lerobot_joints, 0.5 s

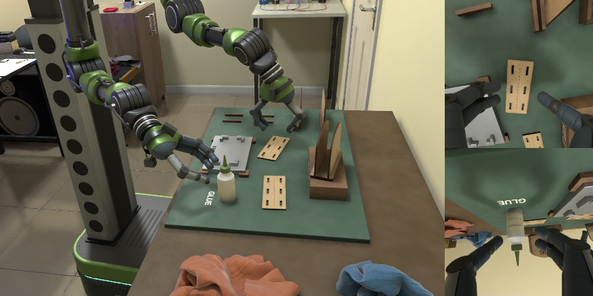R joints 41 -13 112 0 -35 -114, 493 -476 87, 82 6 -57, -7 100 0, 52, tips 0 -35 145, 12 34 146, -12 34 146. L joints -42 42 48 -23 -57 -143, 615 -211 63, 0 0 -100, 98 -20 0, 54, tips 0 36 134, 12 -35 135, -12 -35 135. Torso joints 650. Base. Camera 737 -1186 561, -24 84 -49, 97 25 -5
{"right_j1.pos": 41.5, "right_j2.pos": -12.8, "right_j3.pos": 112.1, "right_j4.pos": 0.0, "right_j5.pos": -35.3, "right_j6.pos": -113.9, "right_grip.pos": 41, "right_thumb_x.pos": 0.0, "right_thumb_y.pos": -34.9, "right_thumb_z.pos": 145.5, "right_index_x.pos": 11.5, "right_index_y.pos": 33.7, "right_index_z.pos": 146.5, "right_middle_x.pos": -11.5, "right_middle_y.pos": 33.7, "right_middle_z.pos": 146.5, "left_j1.pos": -41.9, "left_j2.pos": 42.4, "left_j3.pos": 48.3, "left_j4.pos": -22.9, "left_j5.pos": -57.0, "left_j6.pos": -143.0, "left_grip.pos": 43, "left_thumb_x.pos": 0.0, "left_thumb_y.pos": 36.3, "left_thumb_z.pos": 133.6, "left_index_x.pos": 11.5, "left_index_y.pos": -34.6, "left_index_z.pos": 134.5, "left_middle_x.pos": -11.5, "left_middle_y.pos": -34.6, "left_middle_z.pos": 134.5, "t1.pos": 650.1, "forward.pos": 0.0, "left.pos": 0.0, "turn_left.pos": 0.0}

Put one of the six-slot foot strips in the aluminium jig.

{"right_j1.pos": 41.4, "right_j2.pos": -12.8, "right_j3.pos": 112.7, "right_j4.pos": 0.0, "right_j5.pos": -35.9, "right_j6.pos": -113.8, "right_grip.pos": 41, "right_thumb_x.pos": 0.0, "right_thumb_y.pos": -34.9, "right_thumb_z.pos": 145.0, "right_index_x.pos": 11.5, "right_index_y.pos": 34.7, "right_index_z.pos": 146.5, "right_middle_x.pos": -11.5, "right_middle_y.pos": 34.7, "right_middle_z.pos": 146.5, "left_j1.pos": -41.9, "left_j2.pos": 42.2, "left_j3.pos": 49.1, "left_j4.pos": -22.8, "left_j5.pos": -57.5, "left_j6.pos": -143.3, "left_grip.pos": 43, "left_thumb_x.pos": 0.0, "left_thumb_y.pos": 36.4, "left_thumb_z.pos": 134.1, "left_index_x.pos": 11.5, "left_index_y.pos": -34.7, "left_index_z.pos": 134.4, "left_middle_x.pos": -11.5, "left_middle_y.pos": -34.7, "left_middle_z.pos": 134.4, "t1.pos": 641.5, "forward.pos": 0.0, "left.pos": 0.1, "turn_left.pos": 0.0}
